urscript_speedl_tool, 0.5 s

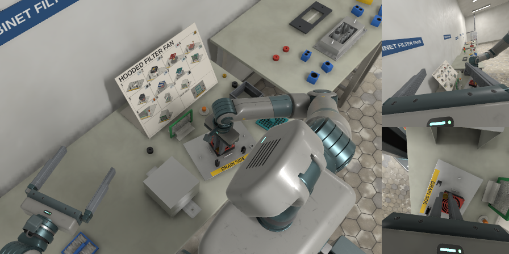R 100 1205 650, 0 100 1, -68 0 73, 17. L -266 794 389, 38 7 92, 92 9 -39, 128. Camera 1273, -1 85 53, 100 1 0

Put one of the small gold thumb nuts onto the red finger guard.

speedl(in_tool([0.000, -0.001, 0.024, 0.00, 0.00, 0.00]), a=5) # right
rq_move(255) # right
speedl(in_tool([0.000, 0.000, 0.000, 0.00, 0.00, 0.00]), a=5) # left
rq_move(0) # left
